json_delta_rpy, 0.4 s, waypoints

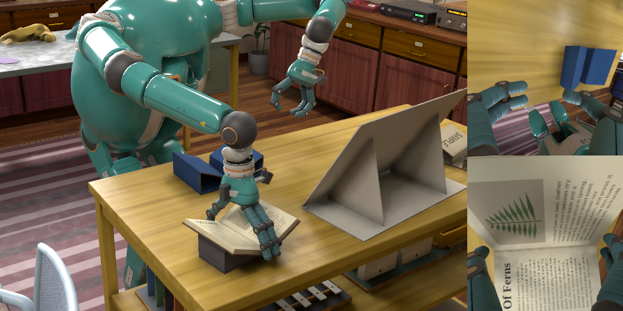R 679 -352 31, 4 0 -100, 99 -10 4, 126, tips 0 -93 134, 12 91 135, -12 91 135. L 458 82 129, -10 -41 -91, -22 -88 42, 49, tips 0 34 130, 12 -32 131, -12 -32 131. Base. Camera 1357 -1132 687, -61 68 -41, 74 67 1

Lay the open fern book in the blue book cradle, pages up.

{"right": {"position": {"x": -0.6, "y": -1.9, "z": -1.0}, "thumb": {"thumb_x": 0.0, "thumb_y": 16.3, "thumb_z": 10.8}, "index": {"index_x": 0.0, "index_y": -14.9, "index_z": 10.2}, "middle": {"middle_x": 0.0, "middle_y": -12.9, "middle_z": 9.2}}, "left": {"position": {"x": 0.0, "y": 0.0, "z": -0.1}, "thumb": {"thumb_x": 0.0, "thumb_y": 0.3, "thumb_z": -0.7}, "index": {"index_x": 0.0, "index_y": -0.3, "index_z": 0.1}, "middle": {"middle_x": 0.0, "middle_y": -0.3, "middle_z": 0.1}}, "base": {"forward": 0.0, "left": -0.1, "turn_left": 0.0}}
